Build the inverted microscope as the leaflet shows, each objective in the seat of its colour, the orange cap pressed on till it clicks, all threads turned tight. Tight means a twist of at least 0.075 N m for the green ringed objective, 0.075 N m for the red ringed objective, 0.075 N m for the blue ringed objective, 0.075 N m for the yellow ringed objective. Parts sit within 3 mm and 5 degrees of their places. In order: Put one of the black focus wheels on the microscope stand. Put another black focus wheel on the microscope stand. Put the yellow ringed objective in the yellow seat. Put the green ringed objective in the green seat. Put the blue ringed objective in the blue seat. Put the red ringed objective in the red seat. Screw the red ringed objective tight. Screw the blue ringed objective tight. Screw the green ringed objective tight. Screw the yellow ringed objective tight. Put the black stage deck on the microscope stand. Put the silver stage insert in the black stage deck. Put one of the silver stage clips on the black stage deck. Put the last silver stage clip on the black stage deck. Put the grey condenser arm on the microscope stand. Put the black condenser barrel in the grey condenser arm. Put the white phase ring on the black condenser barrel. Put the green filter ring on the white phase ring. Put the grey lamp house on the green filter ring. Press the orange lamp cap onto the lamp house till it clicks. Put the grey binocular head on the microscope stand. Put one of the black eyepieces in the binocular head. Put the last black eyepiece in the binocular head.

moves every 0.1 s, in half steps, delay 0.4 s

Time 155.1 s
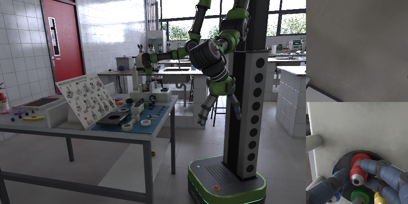C515 R486577673502598517486517402014t500483645i512513646m488515646e567505645 L554563424500600500597500525126t500575645i512426647m488426647e585487489

hold
R503498502
R503496502
R503488502i500502500
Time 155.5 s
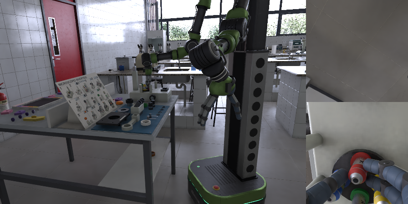C515 R486577672502598518486518403020t500480644i512517646m488518646e567505645 L554563424500600500597500525126t500575645i512426647m488426647e585487489

R502476504497502500500t500499501i500503500m500501500
R498466509492504504500
R494458518483508510500
R490460527474512515500m500501500
R485466536466514519500
R483478542462516524500
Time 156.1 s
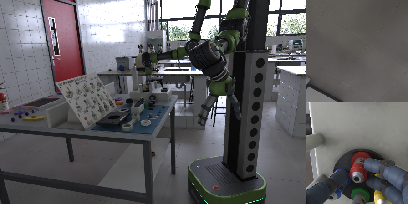C515 R486574673502599517486517403022t500480645i512518646m488519646e568505645 L554564424500600500597500525126t500575645i512426647m488426647e585487489

R482492544461518525500
R486508542461518525500
R488522536465518524500
R494534528472514521500
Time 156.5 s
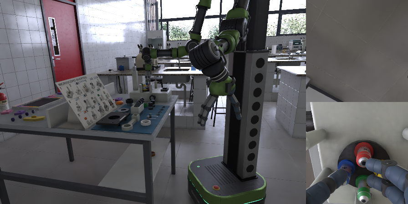C515 R484568676494600502478501402023t500479645i512520646m488520646e569505647 L554564424500600500597500525126t500575645i512426647m488426647e585487489

R498542516481510516500
R501542508490506510500
R502534504
R502522501
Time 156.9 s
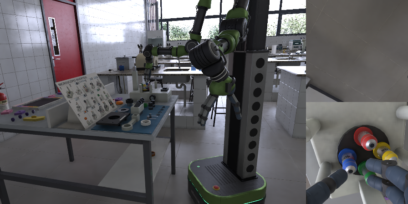C515 R481570682480596483470477407023t500479645i512520646m488520646e570505651 L554563424500600500597500525126t500575645i512426647m488426647e585487489

R502510501499500502500
hold
hold
hold
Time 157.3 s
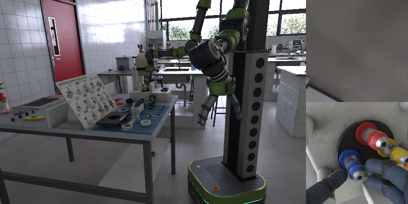C515 R481576684474594477469470410023t500479645i512520646m488520646e570505651 L554563424500600500597500525126t500575645i512426647m488426647e585487489

R503500502t500504500i500496500m500496500
Ri500495500m500495500
Rt500504500
R502500501500502500500t500499500i500495500m500495500
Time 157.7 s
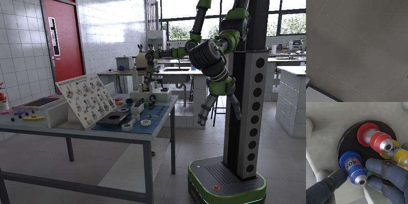C515 R481577684473594477469469410023t500479645i512520646m488520646e570506651 L554563424500600500597500525126t500575645i512426647m488426647e585487489

R502500501500510500500t500499500i500495500m500500499
R503500500500520500500t500505498i500496498m500496498
R504500501500528500500t500516494i500490496m500489496
R504500501500532500500t500523489i500484492m500482493
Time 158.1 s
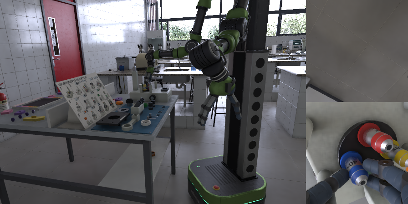C515 R481577684473594477469469410017t500482646i512516647m488517647e570506651 L554563424500600500597500525126t500575645i512426647m488426647e585487489

R503498500498534499500t500518493i500487495m500485495
R503498500498534499500t500518492i500486494m500484494
R503496500500534500500t500519491i500484493m500483493
R503498500500534500500t500522489i500482492m500481492
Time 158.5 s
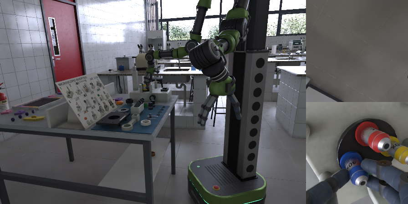C515 R481577684470594481457469415013t500485644i512513646m488515646e571506651 L554563424500600500597500525126t500575645i512426647m488426647e585487489

R503498500500534500500t500523488i500481491m500480491
R503498500500534500500t500523489
R503496500500536500500
R503496500500534500500
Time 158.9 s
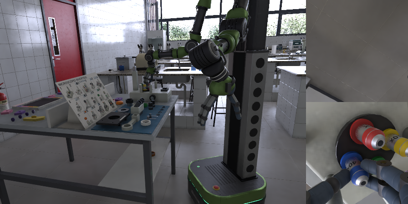C515 R481578683468594487442469425012t500485644i512513646m488515646e570505651 L554563424500600500597500525126t500575645i512426647m488426647e585487489

R503496500500524500500
hold
hold
hold
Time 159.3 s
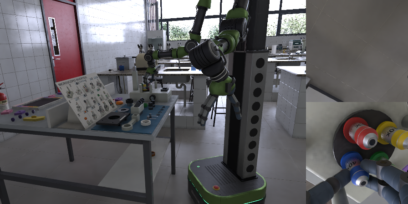C515 R481578683466594494428470437011t500485644i512513646m488514646e569505651 L554563424500600500597500525126t500575645i512426647m488426647e585487489

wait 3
R503494500
R503494500499502502500
hold
Ri500482492
hold
hold
Rt500512495i500491497m500489496
Rt500501500i500499500m500499500
